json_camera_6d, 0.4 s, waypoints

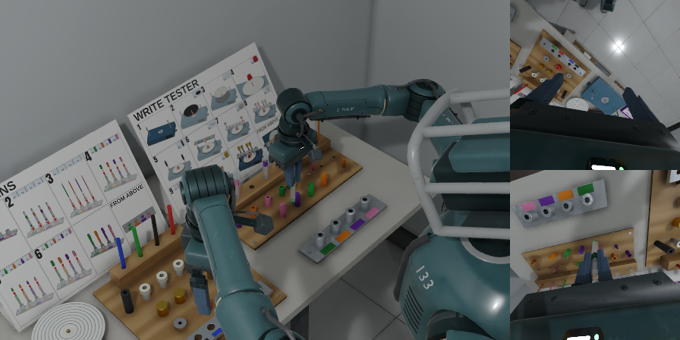R 87 20 1657, 3 74 67, -72 49 -50, 10. L -65 181 1195, 4 74 67, -27 65 -71, 110. Base. Camera 2134, -4 -74 -67
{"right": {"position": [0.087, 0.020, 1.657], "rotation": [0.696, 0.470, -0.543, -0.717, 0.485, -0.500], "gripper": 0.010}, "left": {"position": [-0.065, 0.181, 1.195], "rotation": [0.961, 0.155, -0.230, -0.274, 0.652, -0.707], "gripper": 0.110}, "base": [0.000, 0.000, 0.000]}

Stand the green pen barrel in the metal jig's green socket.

{"right": {"position": [0.149, 0.068, 1.611], "rotation": [0.696, 0.465, -0.546, -0.717, 0.480, -0.505], "gripper": 0.008}, "left": {"position": [-0.065, 0.181, 1.194], "rotation": [0.961, 0.156, -0.229, -0.274, 0.652, -0.707], "gripper": 0.110}, "base": [0.000, 0.000, 0.000]}
